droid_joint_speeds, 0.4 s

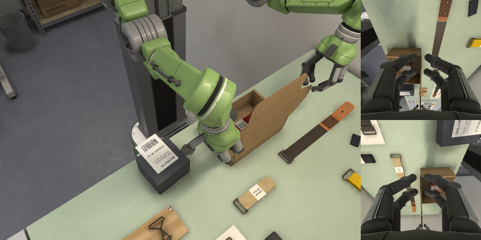R joints 9 -3 59 56 134 151 -64, 525 -200 191, 0 26 -97, -100 1 1, 14, tips 19 -16 146, 18 14 146, -18 14 146, -18 -15 145. L joints 4 -2 55 61 133 152 -61, 526 162 192, 0 -25 -97, 100 -1 0, 14, tips 18 15 146, 18 -15 146, -18 -15 146, -18 15 146. Torso joints 847. Base. Camera 741 -480 785, -47 34 -81, 60 80 -1

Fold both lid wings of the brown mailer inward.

[-0.19, -0.01, -0.07, 0.12, 0.03, -0.03, 0.22, 0.93, 0.000, 0.004, 0.002, 0.000, -0.003, 0.004, 0.000, -0.004, 0.004, 0.000, -0.002, 0.004, -0.18, 0.03, -0.09, 0.09, 0.04, -0.04, 0.22, 0.92, 0.000, -0.007, 0.001, 0.000, 0.005, 0.001, 0.000, 0.005, 0.001, 0.000, -0.006, 0.002, 0.000, 0.000, 0.000, 0.000]
